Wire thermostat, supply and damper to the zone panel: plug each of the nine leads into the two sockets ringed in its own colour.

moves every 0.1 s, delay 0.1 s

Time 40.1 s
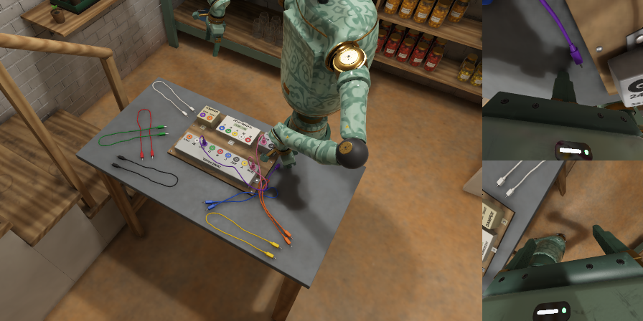C555 R469754580480598494467500594110e503695652 L555797449525597506478500597000e588711401

L525499498
L523499498
L518499499
L513498499
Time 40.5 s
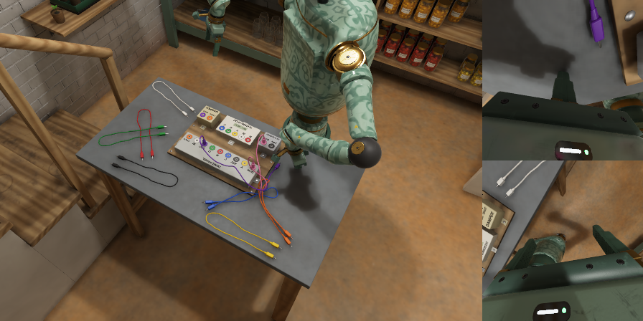C555 R470754580480598494467500594110e504695652 L563797448525597506478500597000e594709401

L506492499
L502485500
L499478500
L498474500
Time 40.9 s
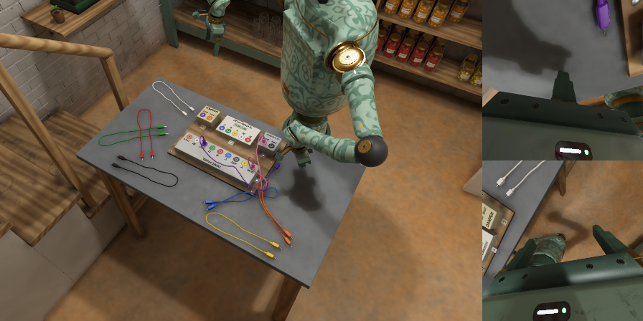C555 R469754580480598494467500594110e504695652 L566792448525597506478500597000e598707400

L497473500
L497475499500500500524
L498484500
L500494500
